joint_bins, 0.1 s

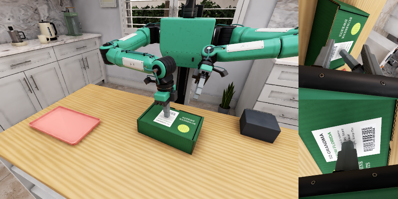R joints 82 15 -83 83 82 -86 -13, 628 28 90, 3 13 -99, -99 16 -1, 0. L joints 99 45 -107 138 35 -78 17, 530 135 158, 75 -10 -65, 66 11 75, 50. Torso joints 554. Base. Camera 1108 124 471, -79 -29 -53, -35 94 0

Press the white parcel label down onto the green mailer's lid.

128 128 128 128 128 128 128 0 132 141 132 128 144 134 121 116 128 128 128 128
